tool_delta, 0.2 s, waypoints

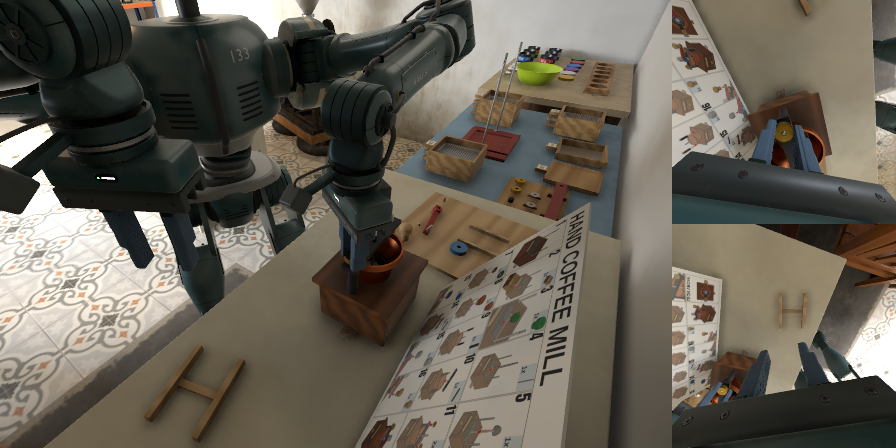R -181 239 256, -1 100 0, -100 -1 9, 40. L 19 337 357, 0 100 1, -40 -1 92, 23. Base. Camera 512, -1 62 79, 100 2 0

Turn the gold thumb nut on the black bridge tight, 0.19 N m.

R500500500 L500500500500500499477 B500500500
